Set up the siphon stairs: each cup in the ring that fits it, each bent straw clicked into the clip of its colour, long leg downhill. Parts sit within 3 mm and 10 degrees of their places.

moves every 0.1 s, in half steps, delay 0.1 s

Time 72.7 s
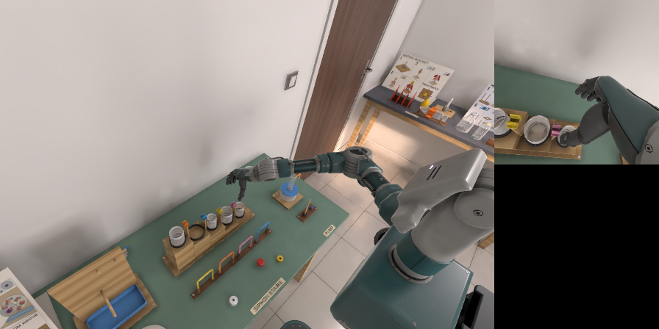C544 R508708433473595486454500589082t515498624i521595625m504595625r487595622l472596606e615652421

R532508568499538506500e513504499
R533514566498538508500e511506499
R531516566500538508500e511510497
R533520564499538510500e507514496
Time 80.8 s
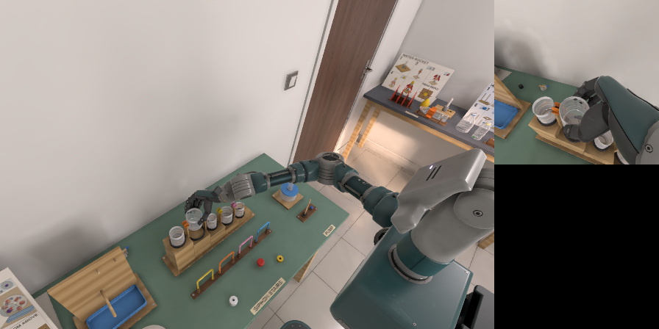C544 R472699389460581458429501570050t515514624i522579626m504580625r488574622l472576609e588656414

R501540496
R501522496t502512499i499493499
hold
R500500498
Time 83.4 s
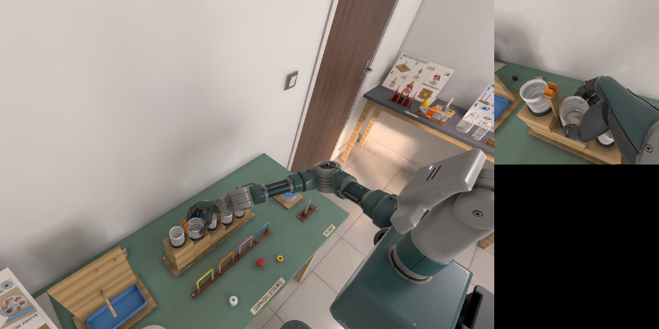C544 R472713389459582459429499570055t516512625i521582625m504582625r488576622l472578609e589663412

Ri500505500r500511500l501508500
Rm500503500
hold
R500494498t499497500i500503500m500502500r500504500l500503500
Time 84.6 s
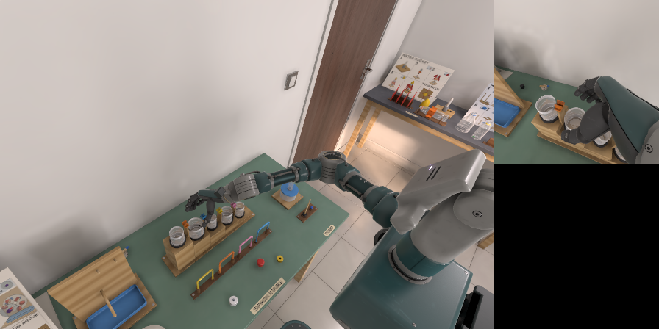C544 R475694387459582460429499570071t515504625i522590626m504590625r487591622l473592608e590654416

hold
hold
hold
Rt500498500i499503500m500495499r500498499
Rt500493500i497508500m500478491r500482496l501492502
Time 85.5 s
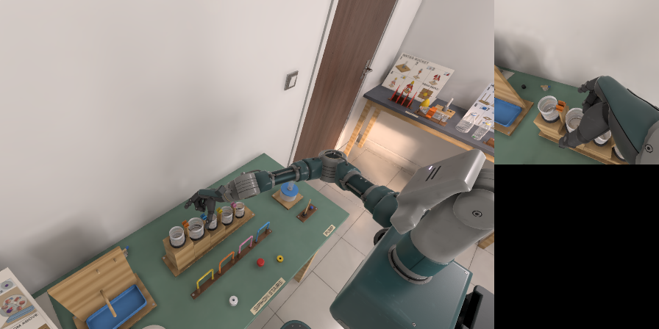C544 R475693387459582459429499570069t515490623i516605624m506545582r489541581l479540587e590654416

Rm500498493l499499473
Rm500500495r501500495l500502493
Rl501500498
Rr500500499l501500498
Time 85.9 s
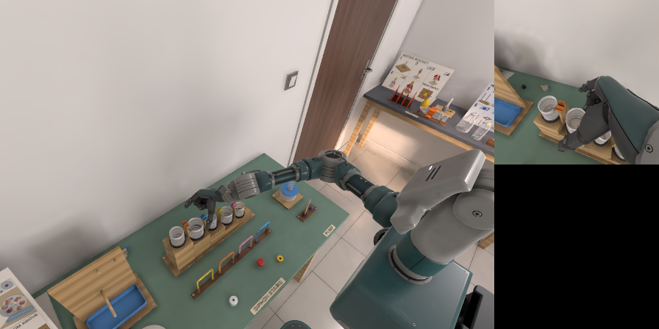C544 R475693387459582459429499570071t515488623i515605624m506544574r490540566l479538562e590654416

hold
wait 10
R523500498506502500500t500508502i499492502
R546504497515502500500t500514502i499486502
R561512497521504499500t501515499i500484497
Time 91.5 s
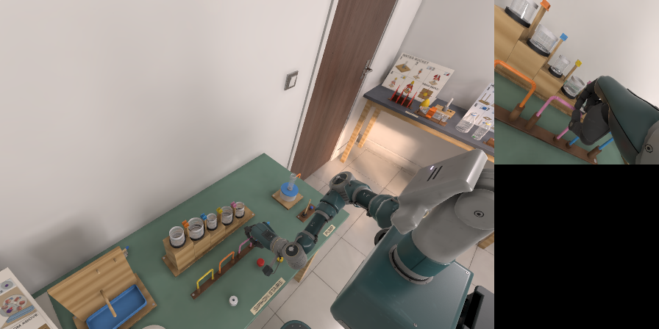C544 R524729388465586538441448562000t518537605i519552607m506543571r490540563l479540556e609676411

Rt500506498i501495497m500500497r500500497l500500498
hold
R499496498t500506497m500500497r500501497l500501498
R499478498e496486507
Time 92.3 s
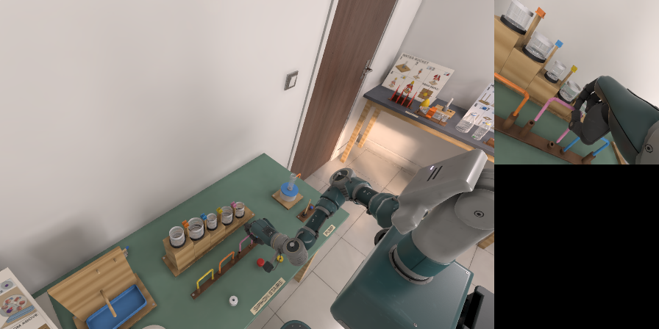C544 R523722390465585538441448562000t518537606i520552608m506544564r490541557l478541552e609672413

R470438579492498498500e527432532
R467436589492496498500i501494496m500501499r499501499e528426530
R467440589492496498500e527434523
R467452589492498500500e525448517
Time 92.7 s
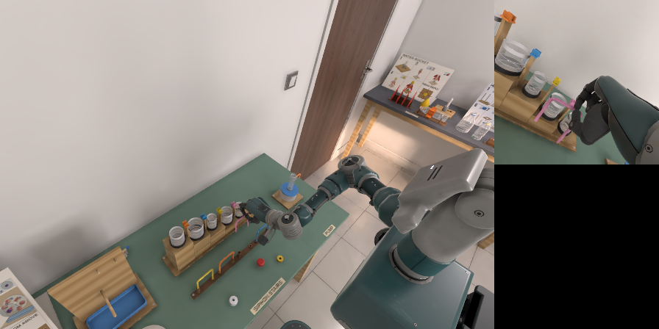C544 R517710405465588534439452563000t518537606i520552608m506545563r490542557l478542551e614659419

R468464587492498500500e516460510
R471486573e509476506
R480502555498498500500e501490502
R489508526
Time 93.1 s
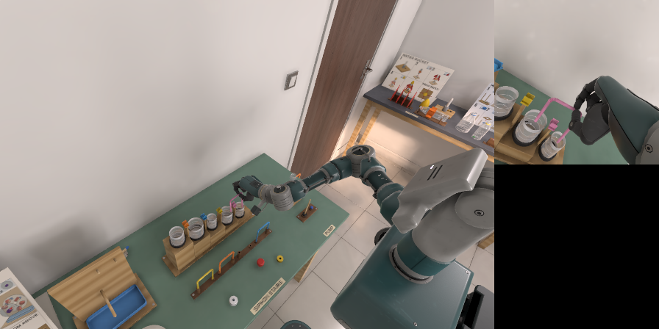C544 R511703423466590528438456565000t518537606i520552608m506545562r490542556l478542551e617650421

hold
hold
R501498496
R500500498501502502500
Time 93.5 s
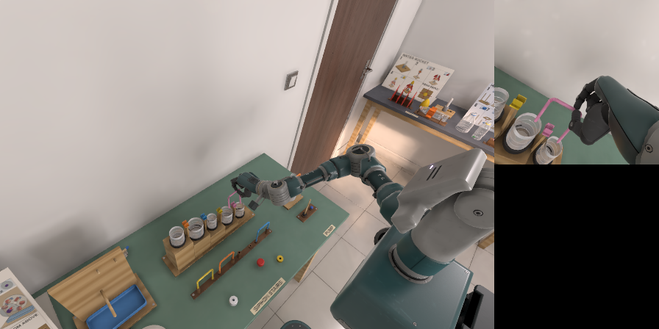C544 R509704427465590528438456565000t518537606i520552608m506545562r490542556l478542551e617650422

R501510496510504511500
R504520493516508517500
R504536491513506514500
R501544494
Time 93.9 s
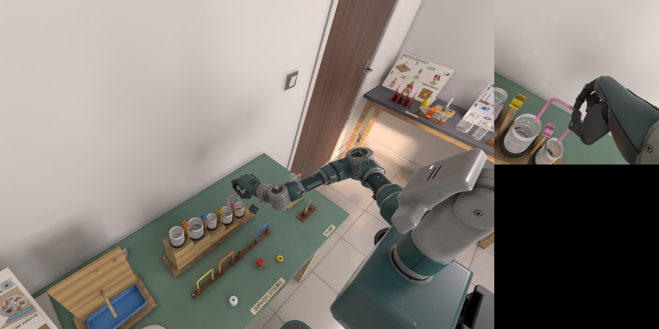C544 R510706427461586534442449564000t518537606i520552608m506545562r490542556l478542551e618655420

R499554496e492524492
R500556498t501505498r500501499e490522491
R500546498e494520492
R501532496e497516495
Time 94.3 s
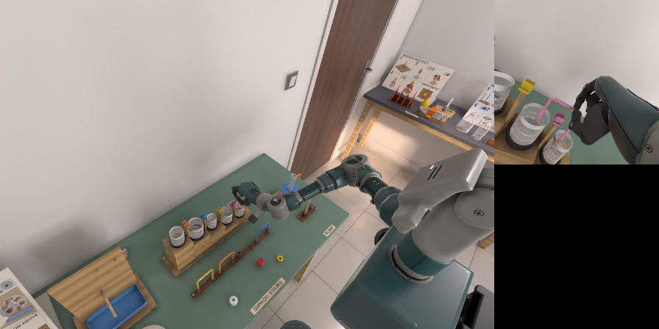C544 R510716427459584536445446563000t518537606i520552608m506545562r490543556l478542551e616661418

R501522496e497512495
R502518499e499506498
Re499504498
hold
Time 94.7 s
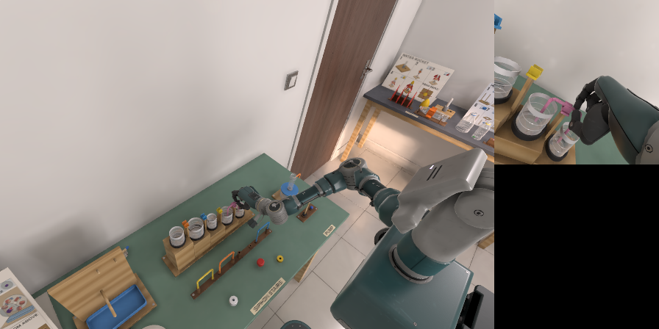C544 R510722427459584536445446563000t518537606i520552608m506545562r490543556l478542551e615663417

R499500498
hold
Rt500504498i500495497
Rt500501499i500498499
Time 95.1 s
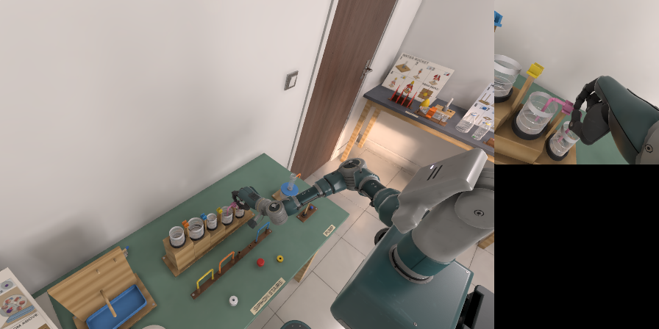C544 R510723427459584536445445563000t518537606i520552608m506545562r490543556l478542551e615664417

Rt500499500i500501500
hold
Rt500498500i500502500
Rt500497500i500503500
Rt500493500i500508500m500499502r500499501l500499501
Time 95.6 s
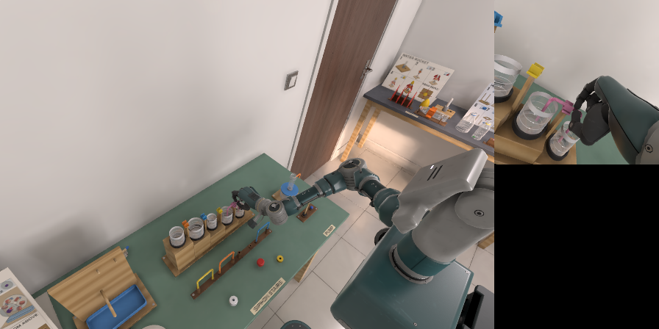C544 R510723427459584536445446563000t518536606i519554608m506545562r490543556l478542551e615664417

R501498496t500494502i499509500m500499505r500499502l500500503
Rt500497501i499506500m500499506r500498506l500499504
Rt500501500i499502500m500500506r500499504l501497504
R500496498t500499499i499503499m500500506r500499507l501498505
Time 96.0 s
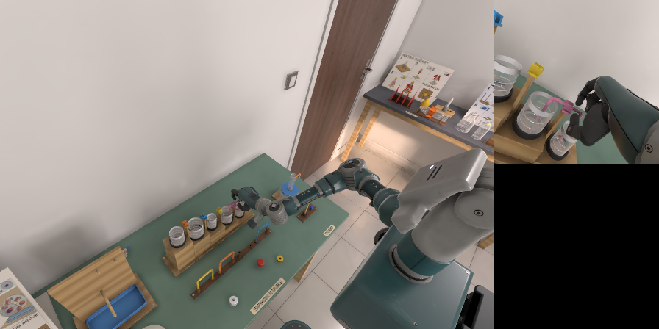C544 R510723427459584536445446563008t518530607i519562608m506544567r490542558l478541554e615664417

R499484498497498495500t500496500i499504500m500500505
R497472497491492487500i499504500
R493472496483480469500m500500502r500500502l500500502
R491480496474468454500
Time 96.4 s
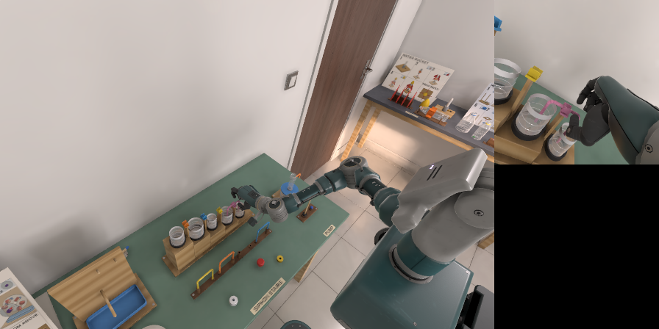C544 R510720426461586533441450563012t518528607i518566608m506544573r490541565l478539558e616661418

R487486493475454452500e478402523
R490492491477444459500e471400517
R492494492485446469500l501500500e465408510
R495496495491450479500e462420503
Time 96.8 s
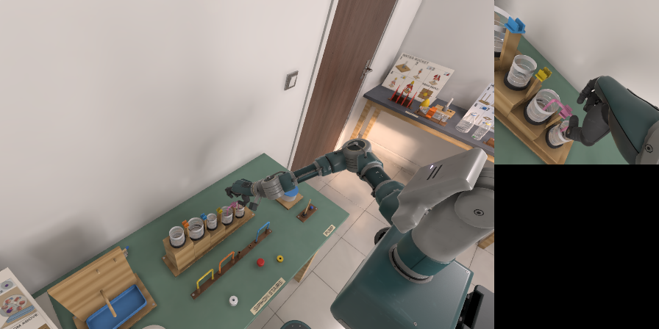C544 R509719425485598509413482547013t518527607i517567608m506544574r490541566l478539560e611643423

R498498493494454484500
R497498497496458491500
R496496499499464496500e467462494
R498498500502466499500
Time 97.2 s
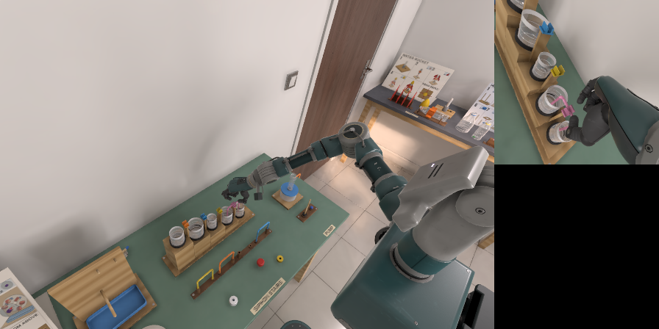C544 R508718423495600501401495516014t518527607i517567608m506544574r490541566l479539560e603627422

R500500494502466499500
R498500491500460498500e524572504
R498502491501450496500e522596502
R500502494501442496500
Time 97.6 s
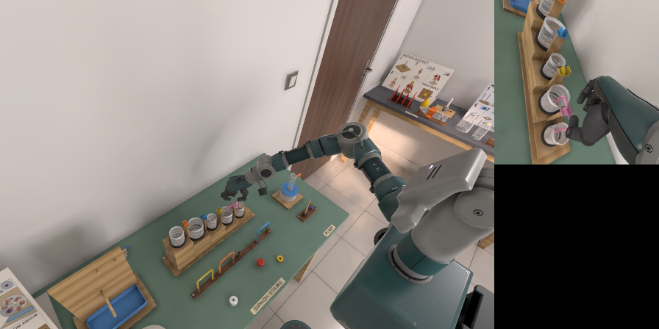C544 R507718423496600500401496490014t518527607i517567608m506544574r490541566l479539560e604631423

R499500496501434496500
R498502493501428496500
R496508493500438498500
R496514493500456498500
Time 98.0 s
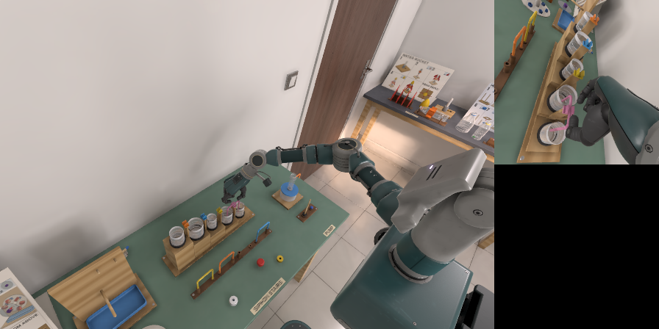C544 R507718423499600500415499448014t518526607i517567608m506544574r490541566l479539560e601646421

R499520496502476499500
R501522496e481508493
R502520499
R502522499
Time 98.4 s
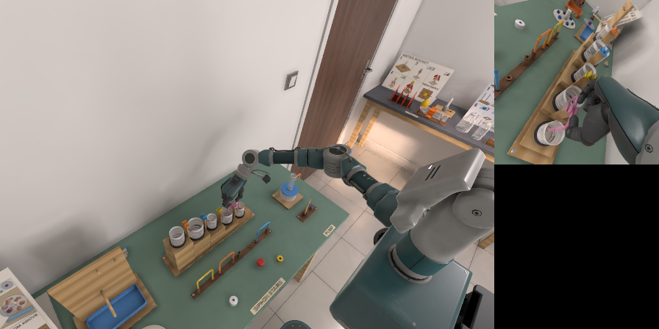C544 R506722423499600500428499431014t518526607i517567607m506544574r490541566l479539560e595649419

hold
hold
Rt499500501
Ri499500502
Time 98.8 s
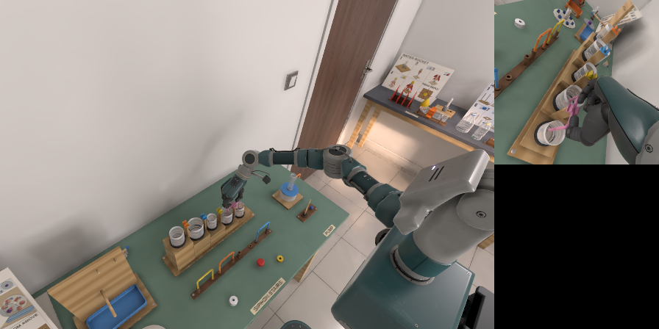C544 R506723423499600500428499431013t518527606i518567606m506544574r490541566l479539560e594650418

R502516499t499497501i499504503
R502494499500500500500t499496501i499505503
R501466496500502500500t500501501i500500502
R496436484500512502500t500501500i500500501
R494418467500524502500t501505499i501495498m500500499r500500499l500500499e535448517
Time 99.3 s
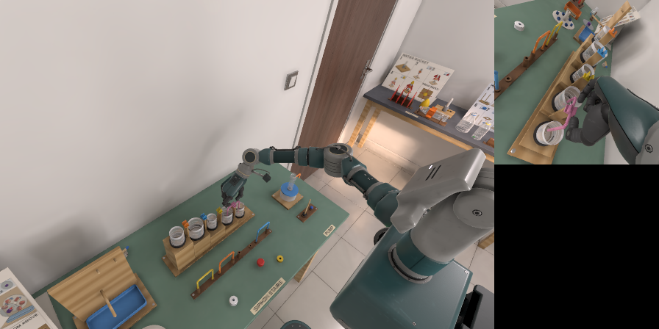C544 R506719423499600499427499432016t517525607i517569609m506544574r490541566l479539560e595649419

R489432444500540502500t500501500i500498500m500499500r500499500l500500499e537442516
R482454423499552504500i500499500l500500499e528444511
R480478423497550505500t500502499i500498499m500500499r500500499e515448506
R483490436496540507500t500502500i500498500m500501500r500501500l500500501
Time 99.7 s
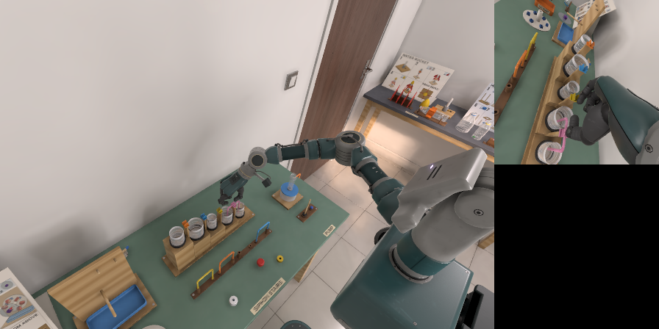C544 R503706409496600499409496460011t517528606i517566608m507543574r490540566l479539559e602634422

R487498447496534507500t500501499i500498499e483440496
R490500448498532508500t500501501i500499501m500500501r500500501e473432491
R492500451498530508500t500501500i500498500e475456492
R492504451496526507500t501504499i501496499m500500498r500500498l501500498e494512500
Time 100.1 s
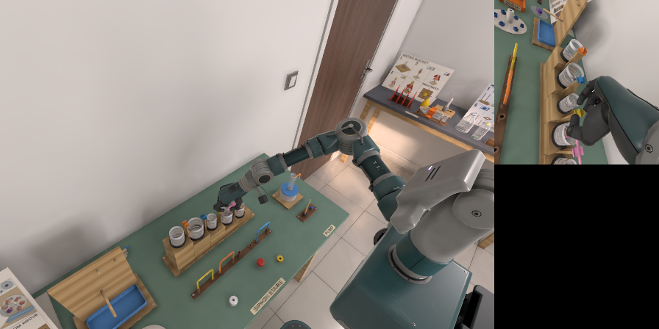C544 R500706400491600499403491479009t517530606i518564608m507544574r490540566l478539560e599624421

R491506452496526507500t500501500i500499500m499500500r500500499l501500500
R492508457498526508500i500501500m500500501r500500501
R488508448499532510500r500500501l500500501e511602499
R485512430502542517500e497626487
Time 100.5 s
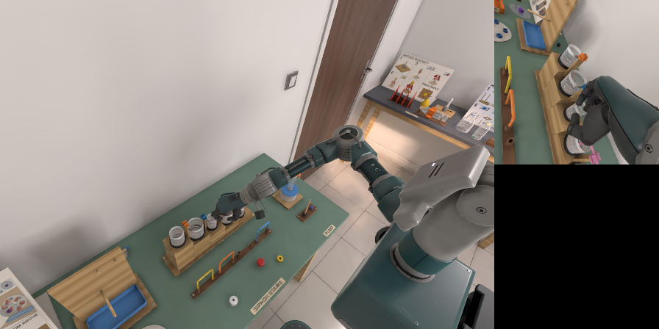C544 R498708392486599500401486498007t517531606i518563608m506544574r490540566l479539560e599632422

R482518417505552522500t500499500
R477516410508556527500
R478522408509558529500
R480526408513556530500e416612417
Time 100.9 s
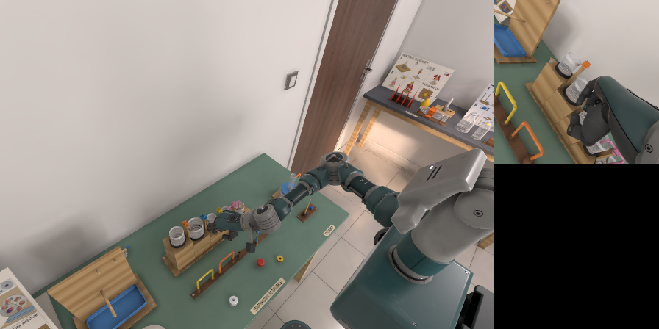C544 R494711376472595510410470532008t517530606i518564608m507544575r490540566l479539560e595657416

R481530411517554529500e408600400
R480532415520554528500e406590383
R483536421521546524500e421576381
R486536434515528514500e445550406
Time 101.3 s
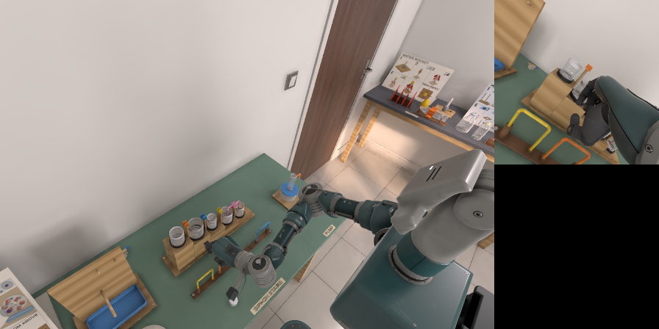C544 R490717360462586533436449558008t517530606i518564608m507544575r490540566l479539560e577678397

R490532456509512506500e469528443
R497518481
hold
R500500498500500500500
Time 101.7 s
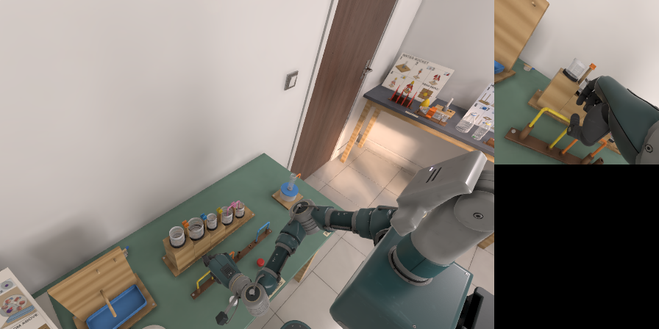C544 R488722353461582541444443560008t517530606i518564608m507544575r490540566l479539560e570686384

hold
R500508498t500501500i500499500
R500526502500500498500t501504499i501497499m500500498r500500498l500500499
R499540506t500501500i500499500m499500500r500499500l501500500
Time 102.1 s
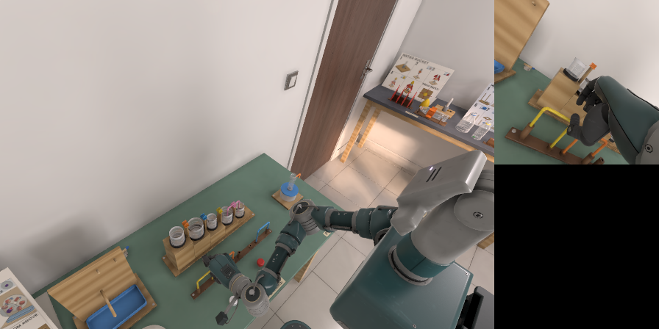C544 R488723353461582541444443560008t517531606i518563608m507544575r490540566l479539560e570686383

R499538504r500500501l501500500
R500526500m500500501r500500501l500500501
hold
hold
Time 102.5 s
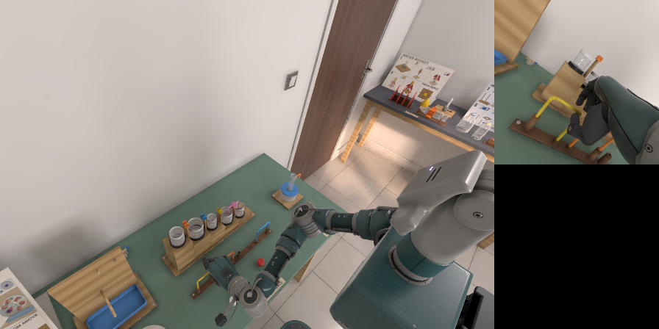C544 R488730354462583541443444560006t517531606i518562608m506544574r490540566l479539560e571688382

Rt500501500i500499500
Rt500505500i500495500
hold
Ri500495500
Ri500495500
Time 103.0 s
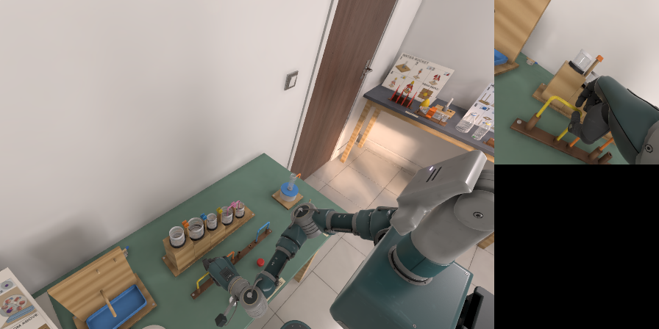C544 R488730354462583541443444560000t517535606i518558608m506544574r490540566l479539560e571688382

Rt500501500i500495500
Rt500501500i500495500
Rt500502500
Rt500499499i500499499l500500499
Rt501502498i501497497m500500498r500500498l500500498
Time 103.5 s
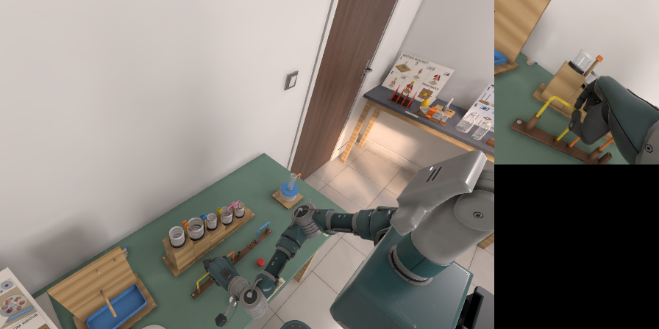C544 R488729354462583541443444560000t517537607i519554609m506544574r490540566l479539560e571688382

Rt501504497i501495496m500500497r500500497l501500497
Rt501505497m500500497r500500497
Rt501506498i501495498m500500497r500500497l501501497
Rm500500497r500500497
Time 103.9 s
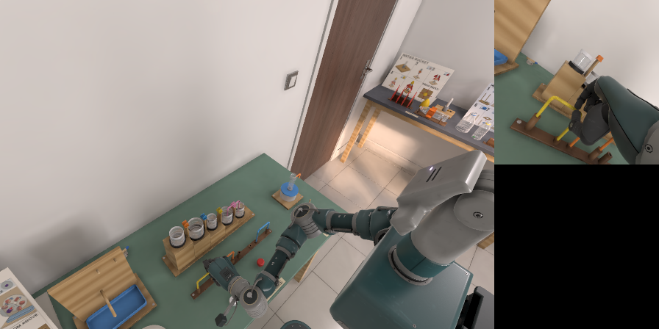C544 R488730354462583541443444560000t518537605i519553607m507544572r490540564l479539557e571688382

Rm500500497r500500497l501500498
Ri501494497m500500497r500500497l500500498
Rm500500497l500500498
Rm500500497r500501497l500500498
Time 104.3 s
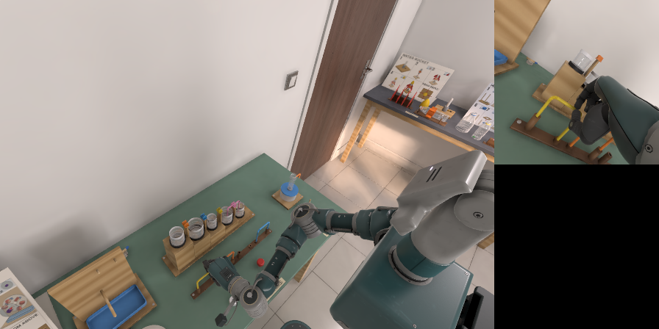C544 R488730354462583541443444560000t518538606i519553608m507544568r490540560l479540555e571688382

R500482498e494488507
R500460500m500500497l500501498e492480515
R501442511e496474526
R505436528500500498500m500501498r499501499
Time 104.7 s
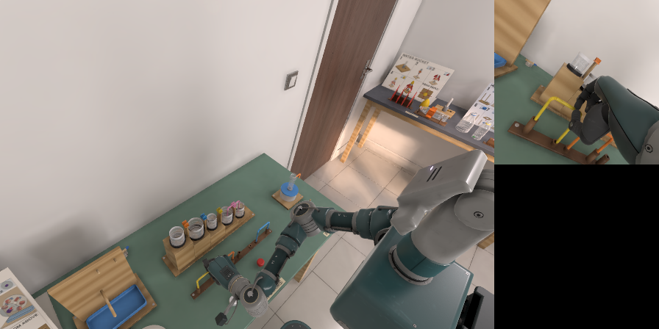C544 R487726354461583541443444560000t518537606i519553608m507544565r490541558l479540552e570686383

R508428549499498498500
R510422568496498499500
R511420579496498499500r500501499l500501499e534448570
R510422583496498499500e538444569
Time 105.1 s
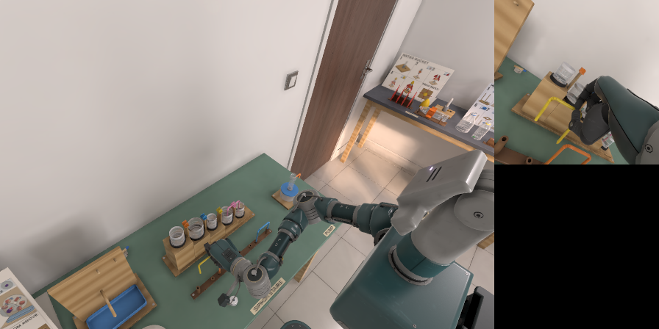C544 R489711363462584540442445560000t518537606i519553608m507545563r490542557l478541551e573680393

R510426585496498499500e545446565
R511430587496498499500e553448561
R512434592496498499500e556448555
R511438594496498501500e561450551
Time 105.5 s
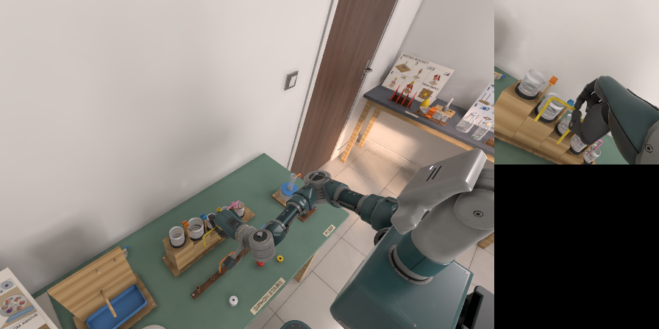C544 R491696381462585536441447561000t518537606i519553608m507545563r490542556l478542551e582669407

R512450600496498501500e567452546
R513464602496498499500
R511500594496500499500
R510536575496498499500
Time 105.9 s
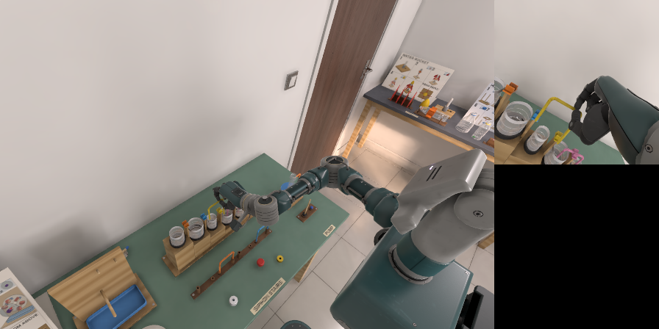C544 R494686402462586533440450562000t518537606i519553608m507545563r490542556l478542551e596659416

R507558547
R504556524e519518497
R501538504e507514496
Re502504499
